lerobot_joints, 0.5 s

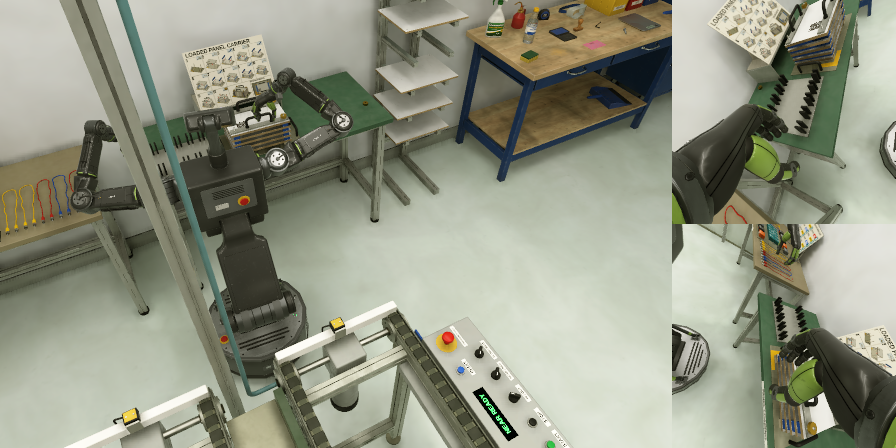R joints 129 78 -92 115 127 -83 -19, 338 -264 1172, 2 0 -100, 43 90 1, 46, tips 15 16 124, 21 78 125, 4 78 125, -13 78 122, -28 80 109. L joints 61 68 -31 104 98 -87 -9, 440 315 1087, -4 -5 -100, -72 69 0, 50, tips 15 -15 124, 21 -79 125, 4 -79 125, -13 -80 121, -28 -81 110. Torso joints 409. Base. Camera -1481 124 2442, 64 -25 -73, -38 -93 -1
{"right_j1.pos": 128.8, "right_j2.pos": 78.5, "right_j3.pos": -92.0, "right_j4.pos": 115.1, "right_j5.pos": 127.0, "right_j6.pos": -83.0, "right_j7.pos": -19.5, "right_grip.pos": 48, "right_thumb_x.pos": 14.6, "right_thumb_y.pos": 16.2, "right_thumb_z.pos": 124.5, "right_index_x.pos": 21.4, "right_index_y.pos": 77.6, "right_index_z.pos": 125.2, "right_middle_x.pos": 3.6, "right_middle_y.pos": 77.5, "right_middle_z.pos": 125.2, "right_ring_x.pos": -12.9, "right_ring_y.pos": 78.0, "right_ring_z.pos": 121.5, "right_little_x.pos": -27.8, "right_little_y.pos": 79.8, "right_little_z.pos": 109.5, "left_j1.pos": 61.4, "left_j2.pos": 68.4, "left_j3.pos": -31.3, "left_j4.pos": 104.3, "left_j5.pos": 98.3, "left_j6.pos": -87.4, "left_j7.pos": -9.5, "left_grip.pos": 52, "left_thumb_x.pos": 15.2, "left_thumb_y.pos": -14.5, "left_thumb_z.pos": 124.0, "left_index_x.pos": 20.9, "left_index_y.pos": -79.3, "left_index_z.pos": 125.3, "left_middle_x.pos": 4.1, "left_middle_y.pos": -79.4, "left_middle_z.pos": 125.4, "left_ring_x.pos": -12.5, "left_ring_y.pos": -79.8, "left_ring_z.pos": 121.4, "left_little_x.pos": -27.6, "left_little_y.pos": -81.2, "left_little_z.pos": 109.6, "t1.pos": 409.0, "forward.pos": 0.0, "left.pos": 0.0, "turn_left.pos": 0.0}

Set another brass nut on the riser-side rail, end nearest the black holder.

{"right_j1.pos": 128.9, "right_j2.pos": 78.7, "right_j3.pos": -91.9, "right_j4.pos": 115.3, "right_j5.pos": 127.0, "right_j6.pos": -83.1, "right_j7.pos": -19.4, "right_grip.pos": 49, "right_thumb_x.pos": 14.4, "right_thumb_y.pos": 16.0, "right_thumb_z.pos": 124.5, "right_index_x.pos": 21.4, "right_index_y.pos": 77.5, "right_index_z.pos": 125.2, "right_middle_x.pos": 3.8, "right_middle_y.pos": 78.0, "right_middle_z.pos": 125.1, "right_ring_x.pos": -12.9, "right_ring_y.pos": 78.0, "right_ring_z.pos": 121.5, "right_little_x.pos": -28.0, "right_little_y.pos": 80.2, "right_little_z.pos": 108.9, "left_j1.pos": 61.4, "left_j2.pos": 68.6, "left_j3.pos": -31.2, "left_j4.pos": 104.6, "left_j5.pos": 98.4, "left_j6.pos": -87.4, "left_j7.pos": -9.3, "left_grip.pos": 52, "left_thumb_x.pos": 15.3, "left_thumb_y.pos": -14.3, "left_thumb_z.pos": 123.8, "left_index_x.pos": 20.9, "left_index_y.pos": -79.3, "left_index_z.pos": 125.3, "left_middle_x.pos": 4.2, "left_middle_y.pos": -78.7, "left_middle_z.pos": 125.1, "left_ring_x.pos": -12.5, "left_ring_y.pos": -80.3, "left_ring_z.pos": 121.4, "left_little_x.pos": -28.0, "left_little_y.pos": -81.2, "left_little_z.pos": 109.5, "t1.pos": 409.0, "forward.pos": 105.5, "left.pos": -2.0, "turn_left.pos": -16.2}
